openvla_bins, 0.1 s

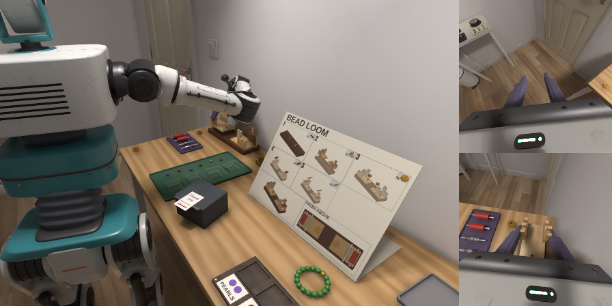R -45 -179 1381, -36 38 85, 84 -26 47, 69. L -823 -258 1098, -1 29 96, 100 -4 2, 46. Camera 586, -2 -88 -47

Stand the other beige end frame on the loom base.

128 129 129 128 128 128 114 128 128 128 128 128 128 92
